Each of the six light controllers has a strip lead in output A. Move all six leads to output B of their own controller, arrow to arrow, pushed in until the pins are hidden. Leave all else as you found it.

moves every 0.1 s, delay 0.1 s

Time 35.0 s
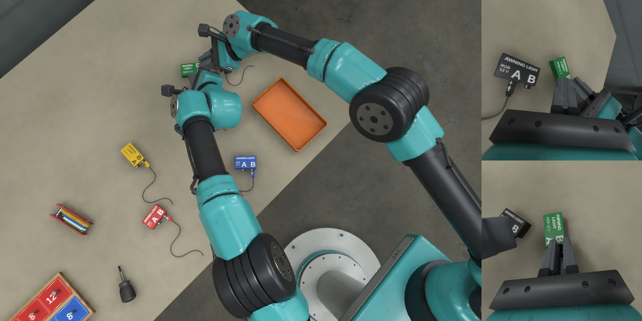C580 R473726359424565494492500600009 L470714343461564566538445575000

R460500505501510501500 L497496487
R467500505501509501500 L498498492
R475500504500507501500
R483501503500504500500 L500499499
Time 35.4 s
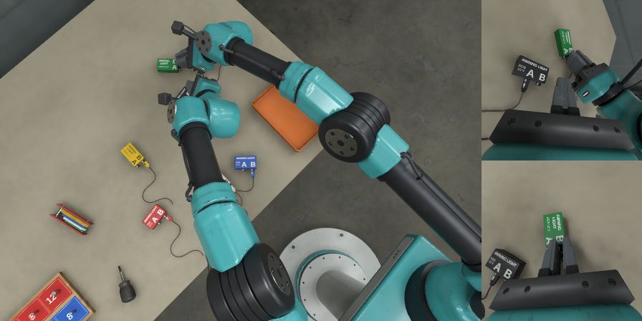C580 R457726361424565504505500600009 L469712338461564566538446575000

R492500501500502500500
hold
hold
hold
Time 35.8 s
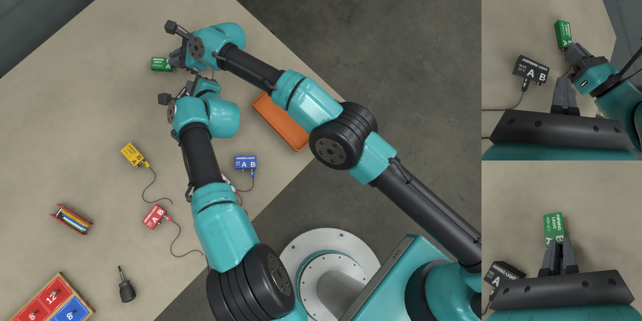C580 R454727362424564506508500600009 L469712338461564566538446575000

R500500500500500500510
R500500500500500500509
hold
hold
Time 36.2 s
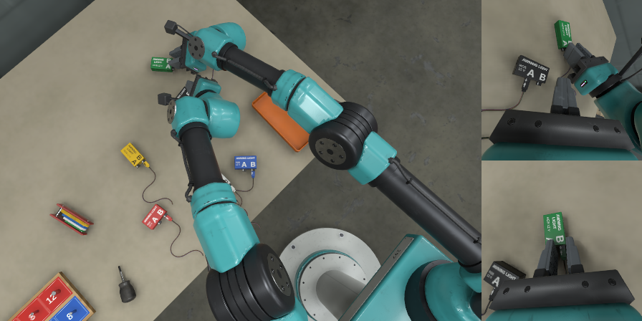C580 R454727362424564506508500600018 L469712338461564566538446575000

R500499500 L500500500500500500526
R504494500 L500500499499500501500
R510487499 L500500497497501503500
R517481498498500500500 L500501495495502506500
R522479496495499499482 L500502493493502508500
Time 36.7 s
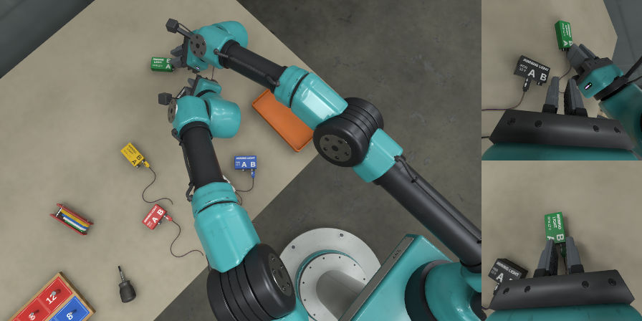C580 R456724362424564506508500600018 L469712337460565565539448576018

R525481494489498497500 L501502491490502511500
R525486492485498496500 L501502489488503512500
R524491491483498496500 L501503489488503512500
R522495492482498496500 L500504489489502512500
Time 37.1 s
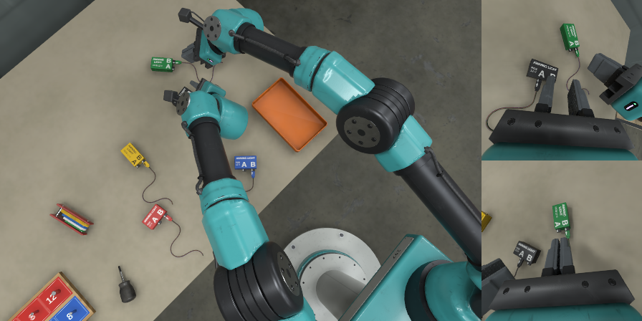C580 R466716359426567495507515599000 L469713333453567558549466580026

R520498492481497496500 L501504491490502512500
R520498492482497496500 L501504491490502511500
R517500494484498496500 L501505492491502509500
R514500495487498497500 L501504493493502507500
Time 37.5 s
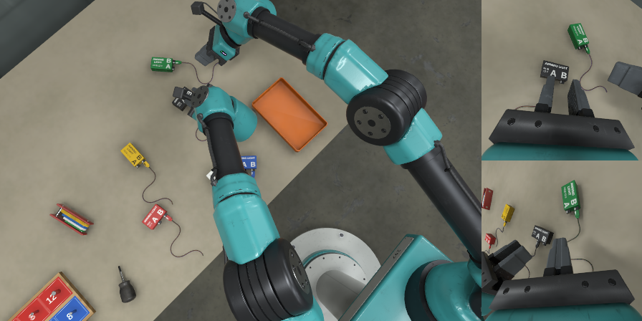C580 R476714355430567475505540592000 L469715329443566549556488582026

R510502495490498498500 L500503496495501505500
R507501498494499498500 L500502497497500504500
R503501499497500499500
R501500499
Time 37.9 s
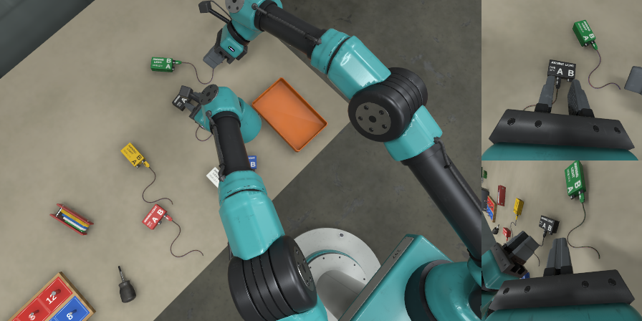C580 R480714354433565464505553585000 L469716326438564545559500581026

hold
hold
L495508503500500500492
L491517505
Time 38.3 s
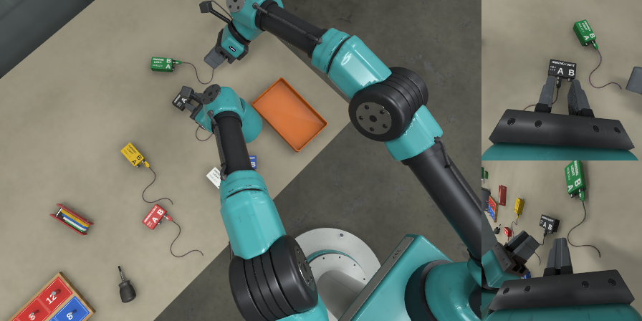C580 R481714353433564463506554584000 L469716327438564545558500581026

L490519506
L492516506
L494511503
L496506502
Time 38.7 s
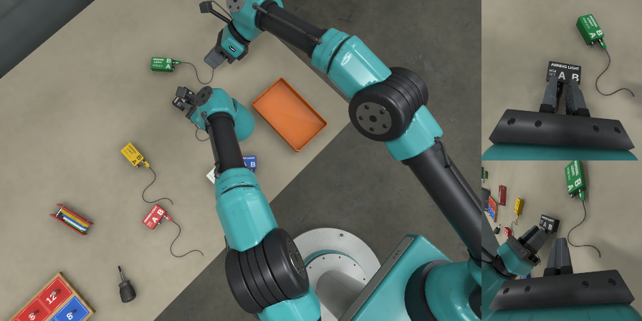C580 R481714353433564463506554584000 L465724329438564545558500581018

L498502501500500500500
hold
hold
L501500500500500500482
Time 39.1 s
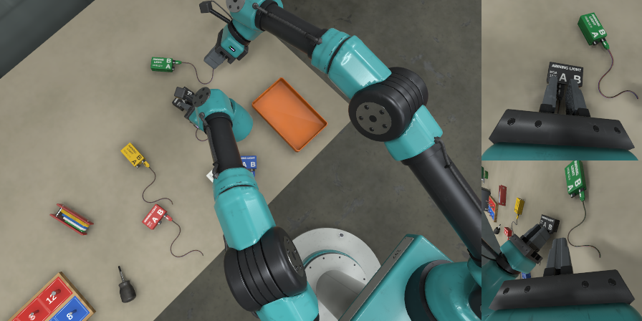C580 R481714353433564463506554584000 L464725329438564545558500581018

hold
hold
hold
hold
